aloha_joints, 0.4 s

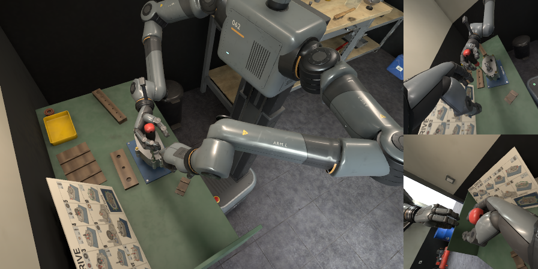R joints 26 59 -64 115 20 10 130, 478 16 1148, -22 98 1, 95 21 -25, 28, tips 17 25 124, 26 69 125, 6 69 125, -15 69 121. L joints 68 83 -70 125 110 -46 -29, 492 140 1164, 0 -1 -100, -22 97 -1, 58, tips 16 -9 124, 27 -84 125, 6 -84 125, -13 -40 67. Torso joints 843. Base. Camera 698 393 1807, -42 -39 -82, -77 63 10
[1.185, 1.457, -1.217, 2.175, 1.914, -0.808, -0.509, 0.60, 0.016, -0.009, 0.124, 0.027, -0.084, 0.125, 0.006, -0.084, 0.125, -0.013, -0.040, 0.067, 0.457, 1.036, -1.117, 2.016, 0.356, 0.171, 2.265, 0.29, 0.017, 0.025, 0.124, 0.026, 0.069, 0.125, 0.006, 0.069, 0.125, -0.015, 0.069, 0.121, 0.843, 0.000, 0.000, 0.000]

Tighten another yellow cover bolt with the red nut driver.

[1.185, 1.457, -1.217, 2.174, 1.917, -0.808, -0.511, 0.61, 0.017, -0.009, 0.123, 0.027, -0.084, 0.125, 0.006, -0.084, 0.125, -0.013, -0.040, 0.067, 1.018, 1.065, -1.656, 1.718, 0.230, 0.729, 2.564, 0.24, 0.017, 0.029, 0.124, 0.026, 0.066, 0.125, 0.006, 0.065, 0.125, -0.015, 0.066, 0.121, 0.843, 0.000, 0.000, 0.000]
